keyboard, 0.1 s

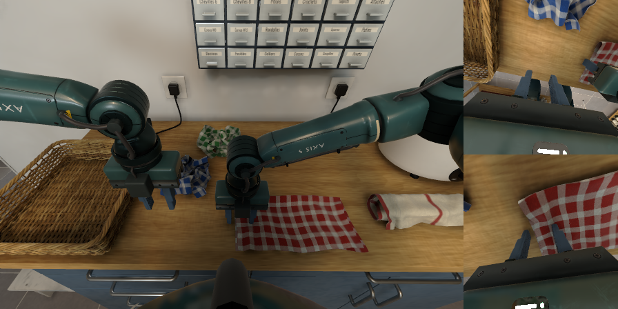R 21 445 258, 0 100 1, 100 0 -1, 44. L -144 337 230, 0 100 0, 100 0 0, 35. Base. Head 0 42. Camera 1359, 0 67 74, 100 0 0

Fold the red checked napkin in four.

-
